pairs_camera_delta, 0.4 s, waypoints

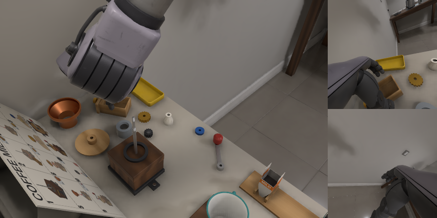R 644 -462 887, -2 71 70, -13 -70 70, 96, tips 15 -12 123, 26 105 124, 5 106 125, -16 106 122, -40 102 103. L -143 -39 937, 13 73 67, -30 67 -68, 72, tips 15 -3 124, 24 -90 125, 5 -90 125, -11 -40 66, -27 -38 59. Base. Camera 1455, 2 -71 -70

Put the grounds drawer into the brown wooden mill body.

R: position x=+0 y=+0 z=+0 | L: position x=-31 y=-5 z=+8 rotation rx=-0.2 ry=-1.6 rz=-2.9 grip=-1 thumb thumb_x=+0 thumb_y=+0 thumb_z=+0 index index_x=+0 index_y=-1 index_z=+0 middle middle_x=+0 middle_y=+0 middle_z=+0 ring ring_x=+0 ring_y=+0 ring_z=+0 little little_x=+0 little_y=+0 little_z=+0 | base forward=+0 left=+0 turn_left=+0.0
